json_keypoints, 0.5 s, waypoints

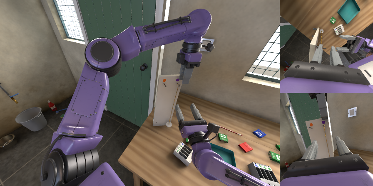R 498 147 308, 66 73 17, 74 -67 0, 60. L 561 208 403, -7 -8 -99, -66 -74 10, 27. Base. Camera 112 59 670, 56 53 -63, 69 -73 0
{"right": {"points": [419.2, 59.4, 286.9, 468.7, 174.0, 307.7, 528.1, 120.4, 307.9]}, "left": {"points": [569.6, 217.4, 522.0, 545.7, 190.5, 405.1, 577.0, 225.7, 400.2]}, "base": [0.0, 0.0, 0.000]}

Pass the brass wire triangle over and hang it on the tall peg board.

{"right": {"points": [427.8, 33.9, 287.0, 477.4, 148.4, 307.7, 536.7, 94.8, 308.0]}, "left": {"points": [544.2, 188.6, 559.9, 515.9, 157.2, 443.6, 555.9, 202.0, 437.4]}}
